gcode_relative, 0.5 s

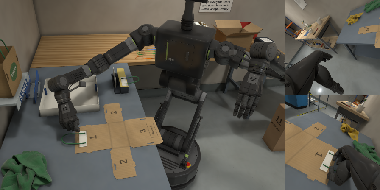R 626 -265 44, -18 17 -97, 74 67 -2, 8, tips 18 30 106, 18 64 108, 7 43 74, -10 40 66, -22 39 60. L 378 361 264, 0 0 -100, -100 0 0, 96, tips 15 12 123, 21 -106 124, 4 -106 125, -13 -107 122, -28 -104 102. Base. Camera 1197 326 799, -74 -35 -58, -46 89 5

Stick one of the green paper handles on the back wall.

T1 G91 G1 X-5.8 Y6.3 Z-40.4 A0.0 B0.0 C0.0 S8.4
